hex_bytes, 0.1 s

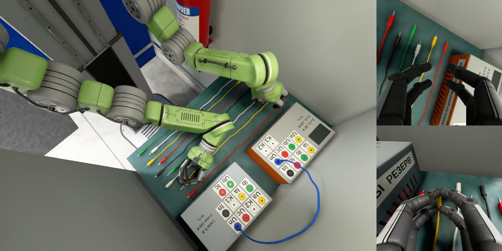R -48 719 5, -50 49 -72, -82 1 57, 0, tips 18 -3 145, 18 6 147, -18 6 146, -18 -9 145. L 273 632 294, 45 89 7, 81 -38 -45, 28, tips 18 22 146, 18 -22 146, -18 -22 147, -18 22 147. Base. Camera 746, -6 95 30, 100 6 0

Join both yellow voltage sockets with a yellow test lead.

85A8037E782B77D88AFFF800800800800800800800800800800800800800800800800800800C71800800800800800800800800800800800800800800800
